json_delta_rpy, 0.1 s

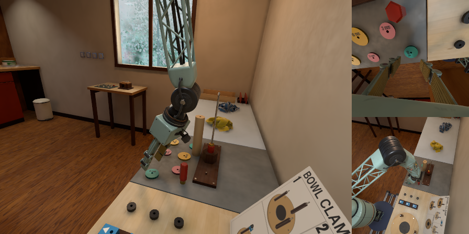R 558 -396 79, 12 40 -91, -95 31 1, 74. Base. Camera 0 -654 516, 90 26 -36, 30 -95 5

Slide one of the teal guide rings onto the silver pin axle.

{"arm": {"position": {"x": 0.4, "y": -0.1, "z": -1.7}, "rotation": {"roll": 0.2, "pitch": -0.2, "yaw": 0.3}}}
